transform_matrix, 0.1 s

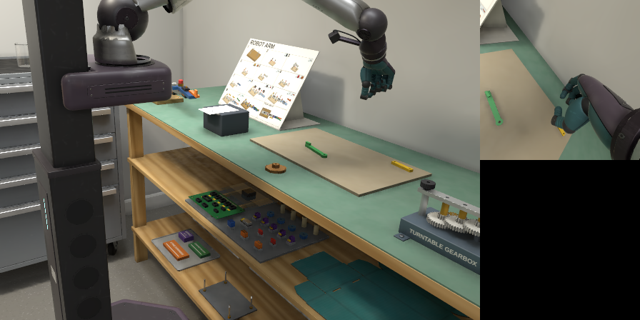R 661 -254 1028, 0 0 -100, 93 37 0, 9, tips 18 30 107, 18 65 108, 6 43 74, -10 40 66, -21 39 59. Base. Camera -330 -1047 1301, 54 76 -36, 82 -57 4
matrix: -0.366 0.931 -0.001 0.661 0.931 0.366 0.003 -0.254 0.004 0.000 -1.000 1.028; gripper: 0.009; thumb: 0.018 0.030 0.107; index: 0.018 0.065 0.108; middle: 0.006 0.043 0.074; ring: -0.010 0.040 0.066; little: -0.021 0.039 0.059
base: 0.000 0.000 0.000

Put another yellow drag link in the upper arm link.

matrix: -0.156 0.988 0.004 0.679 0.988 0.156 -0.002 -0.306 -0.002 0.004 -1.000 1.028; gripper: 0.010; index: 0.017 0.064 0.108; middle: 0.006 0.043 0.075
